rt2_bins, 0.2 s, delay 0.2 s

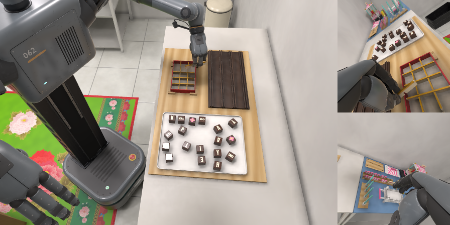R 461 -258 455, 1 -1 -100, 100 0 1, 96, tips 17 -13 122, 29 106 123, 6 107 125, -18 107 121. L 353 494 88, 1 1 -100, -73 68 0, 0, tips 17 -39 123, 24 -54 124, 6 -53 124, -14 -42 57. Camera 731 -229 890, -34 44 -83, 82 57 -3

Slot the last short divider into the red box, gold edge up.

0 128 128 128 128 128 128 0 128 128 128 128 128 128 128 128 128 128 128 128 115 128 120 128 129 112 255 128 128 128 128 128 128 128 128 128 128 128 128
